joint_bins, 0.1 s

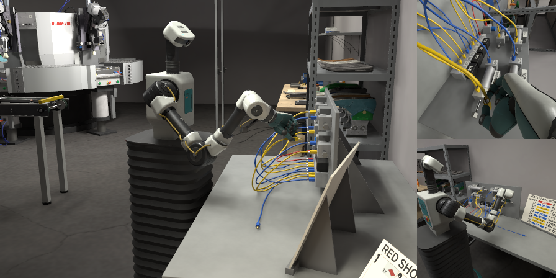R joints 44 13 103 51 -94 -86, 623 -193 264, 76 1 -65, -3 100 -1, 3, tips 17 34 107, 19 58 108, 6 45 63, -10 43 56, -22 42 51. Torso joints 373. Base. Camera 966 -1828 651, -39 89 -22, 92 39 -1

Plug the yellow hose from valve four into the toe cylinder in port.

135 120 122 128 123 124 0 128 128 128 128 128 128 128 128 128 128 128 128 128 128 128 128 128 128 128
